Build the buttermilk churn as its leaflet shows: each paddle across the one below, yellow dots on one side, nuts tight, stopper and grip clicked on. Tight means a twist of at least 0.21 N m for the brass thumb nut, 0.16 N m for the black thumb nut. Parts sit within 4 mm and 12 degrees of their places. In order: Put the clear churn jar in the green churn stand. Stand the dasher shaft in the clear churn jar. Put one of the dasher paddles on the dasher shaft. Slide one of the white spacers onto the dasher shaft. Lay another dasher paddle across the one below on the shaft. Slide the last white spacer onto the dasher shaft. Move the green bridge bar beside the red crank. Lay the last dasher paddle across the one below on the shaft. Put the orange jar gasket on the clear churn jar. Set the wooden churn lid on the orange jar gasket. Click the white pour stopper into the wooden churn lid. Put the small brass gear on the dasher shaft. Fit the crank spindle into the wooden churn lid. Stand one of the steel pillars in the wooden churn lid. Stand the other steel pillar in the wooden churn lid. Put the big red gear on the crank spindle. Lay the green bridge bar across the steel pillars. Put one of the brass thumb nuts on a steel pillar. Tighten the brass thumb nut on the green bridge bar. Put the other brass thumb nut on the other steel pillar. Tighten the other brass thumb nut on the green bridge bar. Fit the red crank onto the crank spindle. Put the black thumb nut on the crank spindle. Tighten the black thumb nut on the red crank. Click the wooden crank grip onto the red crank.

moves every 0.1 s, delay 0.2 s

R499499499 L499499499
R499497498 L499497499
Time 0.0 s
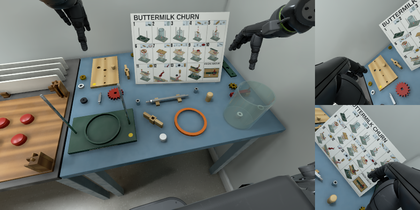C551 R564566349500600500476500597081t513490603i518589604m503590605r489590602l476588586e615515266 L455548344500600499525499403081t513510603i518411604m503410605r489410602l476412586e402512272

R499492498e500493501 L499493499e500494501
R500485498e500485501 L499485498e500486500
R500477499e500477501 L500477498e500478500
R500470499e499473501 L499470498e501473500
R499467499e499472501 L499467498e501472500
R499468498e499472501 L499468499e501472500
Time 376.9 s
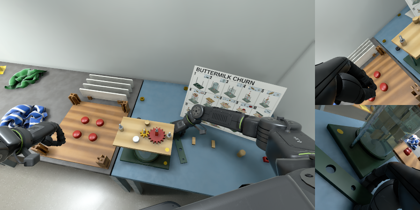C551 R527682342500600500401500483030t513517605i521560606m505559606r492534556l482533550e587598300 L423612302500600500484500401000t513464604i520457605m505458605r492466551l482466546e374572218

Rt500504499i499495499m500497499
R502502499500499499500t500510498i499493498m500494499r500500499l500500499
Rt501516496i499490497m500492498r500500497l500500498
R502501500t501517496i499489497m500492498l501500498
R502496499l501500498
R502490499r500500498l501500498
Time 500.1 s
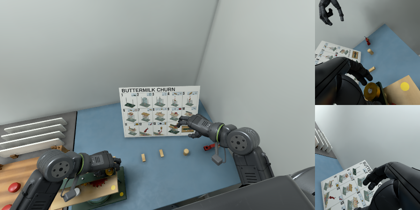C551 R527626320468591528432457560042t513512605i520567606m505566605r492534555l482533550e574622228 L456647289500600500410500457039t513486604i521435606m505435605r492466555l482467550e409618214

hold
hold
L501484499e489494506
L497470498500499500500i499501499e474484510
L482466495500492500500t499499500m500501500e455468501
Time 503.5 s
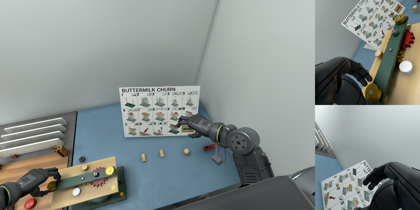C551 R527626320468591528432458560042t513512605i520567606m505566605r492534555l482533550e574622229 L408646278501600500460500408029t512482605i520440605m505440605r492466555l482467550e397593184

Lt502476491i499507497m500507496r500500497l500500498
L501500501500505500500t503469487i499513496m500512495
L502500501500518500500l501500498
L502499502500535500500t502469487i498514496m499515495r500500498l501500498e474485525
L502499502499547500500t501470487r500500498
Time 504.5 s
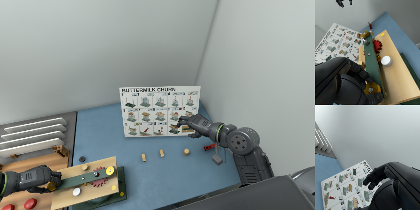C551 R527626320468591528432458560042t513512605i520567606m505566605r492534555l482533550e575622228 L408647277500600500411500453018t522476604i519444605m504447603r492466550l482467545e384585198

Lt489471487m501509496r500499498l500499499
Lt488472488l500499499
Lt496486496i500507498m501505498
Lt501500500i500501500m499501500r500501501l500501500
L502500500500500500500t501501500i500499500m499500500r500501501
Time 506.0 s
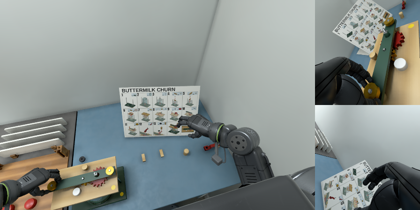C551 R527626320468590528432457560042t513512605i520567606m505566605r492534555l482533550e574622229 L408647278501600500452500412026t513480605i520442606m505442605r491467555l482467549e393590186

L501499500t503474491i498512496m499512495r500500498l501500498
L501499500500511500500t504466485i498517494m499516492r500500497
L501499500500527500500m499515493l501500498e480487519
L501499500499542500500i498517494m500515493r500500498l501500498
L501499501499550500500t502468486r500500498
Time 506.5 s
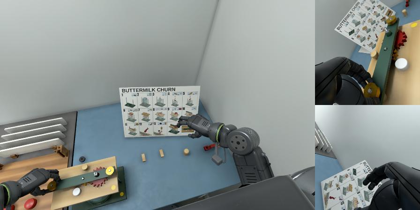C551 R527626320468591528432458560042t513512605i520567606m505566605r492534555l482533550e574622229 L408647278500600500448500415021t514478604i520444605m504445605r491466553l482467548e391588188

L501499501500543500500t499470487i497515495m500514494r500500498l500500498
L501498500500527500500t495475490i497513496m500511496r500500498l500500498
Lt491474489r500500498
L502498498500504500500t489475491m501507497r500499498l500499498
Lt488477491
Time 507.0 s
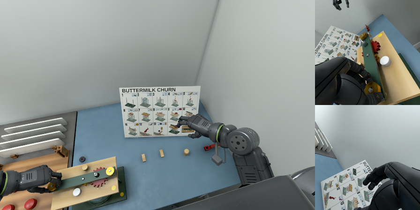C551 R527626320468591528432458560042t513512605i520567606m505566605r492534555l482533550e574622228 L408647277500600499411500455018t523477604i520444605m504448604r492467550l482467545e383584199

Lt487478492i499513496
Lt495484495i500509498m501506498
L501499500500500500500t497494499i500503499m500502499
Lt501500500i500499500m499500500
L501499499500499500500t501501500i499498500m500499500
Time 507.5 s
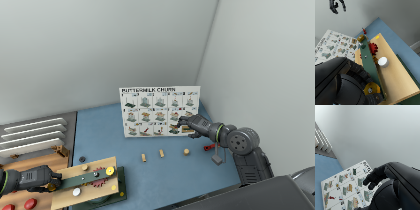C551 R527626320468591528432458560042t513512605i520567606m505566605r492534555l482533550e574622228 L408647277500600500410500456020t521477604i520444605m504446605r492466548l482466544e383584199

L501499499500496500500t500501500i499498500m500498500
L501499499500482500500t499502500i500498500m500498500
L501500499500465500500t498506500i500495500m500494500r500500501l500500501e514504473
L501500499500453501500t494506500m501493500r500501504l500502502
L501499499501450500500t491497500i501503500m502502500r500500507l500501506
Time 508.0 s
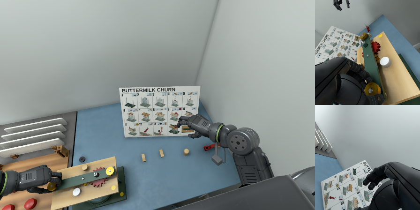C551 R527626320468591528432458560042t513512605i520567606m505566605r492534555l482533550e574622228 L408647277501600499419500442027t522481604i519441605m504443605r492466549l482466544e385584195

L501498500501464500500m501504500r500500506
hold
Lt499500500i500505500m500499500
L501500500500500501500t500492498i499503499m500503499
Lt502479494i498509498m500509497r500500498l500500499
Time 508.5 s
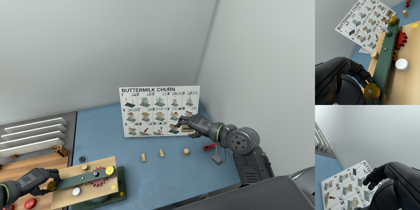C551 R527626320468591528432457559042t513512605i520567606m505566605r492534555l482533550e574622229 L407647278501600500453500412025t513481605i520443605m505443605r492466555l482467549e391587187

L501500500500505501500t503469488i498513495m499514494l501500498
L501499500500519500500t502476492i499511497m500509497r500500497e487491513
L501499500500535500500t503475491i499512496m500510496l501499498
L501499500500547500500r500500498l501500498
L502499500500549500500t500473489i498515495m500511495r500500498l500500498
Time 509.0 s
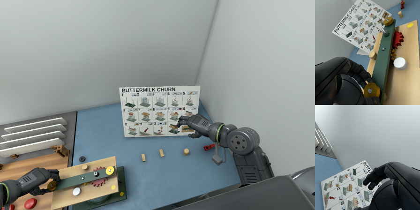C551 R527626320468591528432457560042t513512605i520567606m505566605r492534555l482533550e574622229 L408647278500600500444500417021t514478604i520444605m505445604r492466553l482467548e391587188

L501499500500536500500t497475491i498512496m500510496r500500498l500500498
Lt494475491i498512496r500500498l500500498
Lt492473489i498514495m500510496r500500498
Lt491472489i498515495r500500498l500499498
Lt490473489r500499498
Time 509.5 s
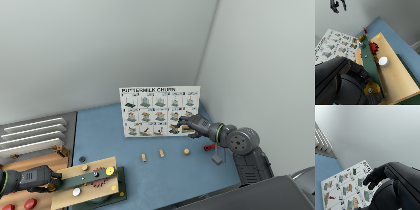C551 R527626320468591528432458560042t513512605i520567606m505566605r492534555l482533550e574622228 L408647278500600500410500456018t521476604i520444605m504447604r492466550l482467545e382582200

Lt489474489i499514495
L501499500500498500500t496487496i500508498m501505498
L502499500500494500500t501500500i500501500m500501500r500501501l500501501
L502499500500489500500t500501500i499499500m500499500
L501499499500487500500t499501500i499498500m500498500
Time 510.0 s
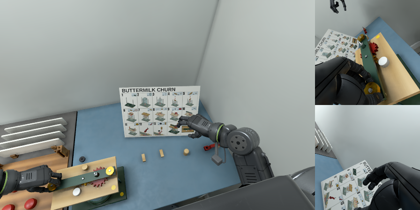C551 R527626320468591528432458560042t513512605i520567606m505566605r492534555l482533550e574622228 L408647278500600500411500454020t522477604i520444605m504446604r492466548l482466543e382582199

L501499499500485500500t499501500i500498500m500497500
L501499499500485500500t499501500i500497500m500497500
L501499500500488500500t496507500i500493500m500492500r500500502l500500501
L501500500500493500500t494507500i500494500m501493501l501501502
L501500500t494505500r500499504l500500504
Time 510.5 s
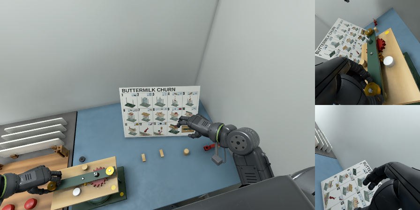C551 R527626320468591528432458560042t513512605i520567606m505566605r492534555l482533550e574622228 L408647278500600500422500437028t521481604i520440605m504441604r492467549l482467544e384582195

L501500499500499500500t495502500r500500503l500500503
Lr500500503l500500502
Lt498500500m500499500l500500501
R503503500500501500500t500503500i500497500m500498500 L501497500r500500502l500500501
R513518503497505498500i500498500m500499500e513495497 L501484500t499500500l500500502
R525536507494510496500t500509499i500496500m500496500r500500499l500500499e514493494 L499472497
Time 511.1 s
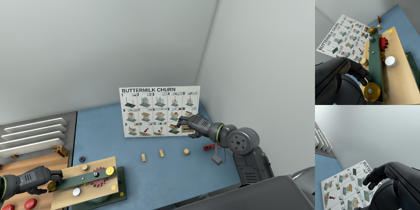C551 R527626320468591528432458560042t513512605i520567606m505566605r492534555l482533550e574622228 L408647277500600500424500435038t513486604i520436605m505436605r492467554l482467548e384582194

R534550510491514494500t500501500i500499500m501500500r500500501l500499500e509495493 L491472487
R538556511490516494500t500506499i500496499m500497500r500500499e497499494 L482482475
R539557511490516494500t500497500i500500499m500499500r500500501e491502497 L477496470
R538557511490516494500m500499500e498501502 L478503471
R538557512490516493500i500502500e503501507 L485505480
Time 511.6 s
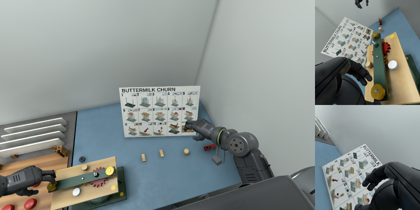C551 R538643323477595523440468573032t513519604i520562605m505563605r492534555l482533550e576620226 L404639273501600500424500435038t513486604i520436605m505435605r492466555l482467550e387580186

R538557512490516493500
R539558513490516493500
R538558513490516493500
R537557512490516493500
R536554512491515493500
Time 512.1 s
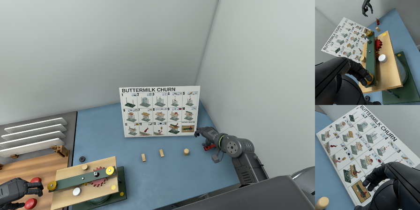C551 R554667328490599512456484589035t513515604i520563605m505563605r492534556l482532550e576622231 L399640267501600500424500435038t513486604i520436605m505435605r492466555l482467550e390580183

R531547510492514494500e496506522
R525538508494511495500e501504520
R516523505496507497500
R509511502
hold
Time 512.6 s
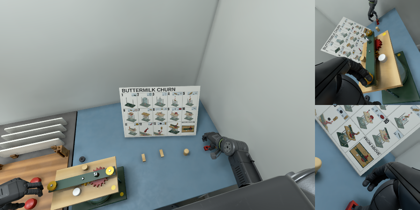C551 R567686332498600502473498596035t513515604i520563605m505563605r492534556l482532550e574624238 L399640267500600500424500435038t513486604i520436605m505435605r492466555l482467550e390580183

hold
hold
hold
hold
hold
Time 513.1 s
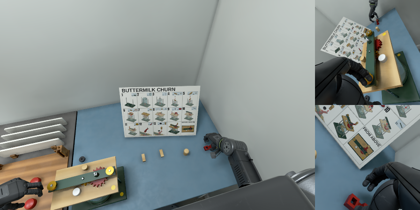C551 R569689332500600500476500597035t513515604i520563605m505563605r492534556l482532550e575624240 L399640267500600500424500435038t513486604i520436605m505435605r492466555l482467550e390580183

R501500501
hold
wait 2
R500508499
R500516499500500499500
R500521499
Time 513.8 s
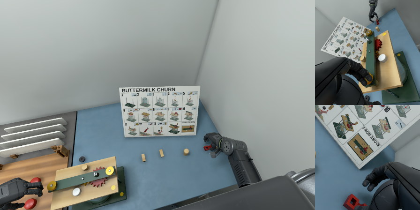C551 R569689333500600500476500597035t513515604i520563605m505563605r492534556l482532550e575624240 L399640267500600500424500435038t513486604i520436605m505435605r492466555l482467550e390580183

R500520499
R501519500
R501517500500501500500t500503500i500498500m500498500
R501512499t500505500i500496500m500496500
R500506499m500496500
